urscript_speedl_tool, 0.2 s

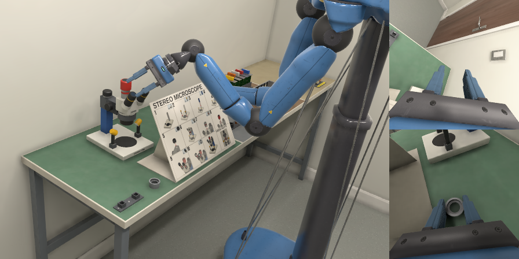R 14 833 1630, -60 64 -48, -63 0 78, 39. L -137 507 1245, -79 55 -29, -61 -74 28, 43. Base. Camera 857, 5 46 89, 99 -11 0

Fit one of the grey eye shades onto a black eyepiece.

speedl(in_tool([0.061, 0.001, -0.051, 0.00, 0.00, 0.00]), a=5) # right
rq_move(177) # right
speedl(in_tool([0.000, 0.000, 0.000, 0.00, 0.00, 0.00]), a=5) # left
rq_move(139) # left
set_base([0.000, 0.000, 0.00])
